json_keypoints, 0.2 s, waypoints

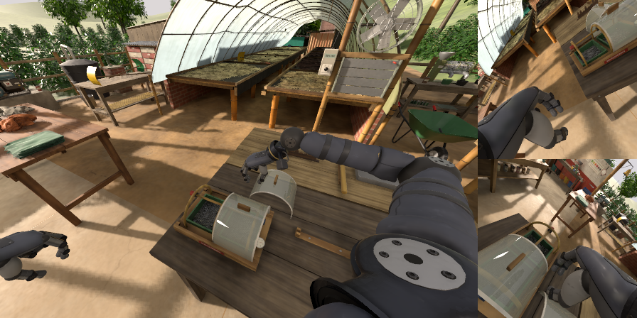R 480 -300 255, 0 0 -100, 71 71 1, 29, tips 15 25 124, 24 69 126, 6 69 125, -10 40 66, -22 39 59. L 480 300 254, 0 0 -100, -71 71 0, 28, tips 15 -25 124, 24 -68 125, 6 -69 125, -10 -41 66, -21 -39 59. Base. Head -28 38. Camera 126 -41 704, 69 -37 -62, -48 -88 0
{"right": {"points": [479.9, -300.2, 374.5, 463.1, -316.9, 254.4, 497.5, -282.5, 254.6], "thumb": [15.3, 25.1, 124.2], "index": [23.7, 68.9, 125.8], "middle": [6.0, 68.7, 125.3], "ring": [-9.8, 40.0, 65.8], "little": [-21.6, 39.0, 59.4]}, "left": {"points": [480.0, 300.1, 373.6, 462.6, 317.0, 253.6, 496.8, 282.9, 253.6], "thumb": [15.1, -25.2, 124.3], "index": [24.0, -68.3, 125.3], "middle": [6.2, -68.7, 125.3], "ring": [-10.2, -40.6, 65.7], "little": [-21.2, -39.5, 59.4]}, "base": [0.0, 0.0, 0.000], "head": [-0.497, 0.672]}

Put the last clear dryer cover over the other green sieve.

{"right": {"points": [480.0, -300.1, 352.7, 463.3, -316.7, 232.5, 497.5, -282.5, 232.8], "thumb": [15.4, 24.8, 124.3], "middle": [6.1, 67.9, 124.8], "little": [-21.0, 38.9, 59.1]}, "left": {"points": [480.2, 300.0, 351.8, 463.0, 316.8, 231.8, 496.9, 282.9, 231.8], "thumb": [15.2, -25.2, 124.3], "index": [23.9, -68.4, 125.3], "ring": [-10.2, -40.4, 65.4], "little": [-21.6, -39.6, 58.9]}}
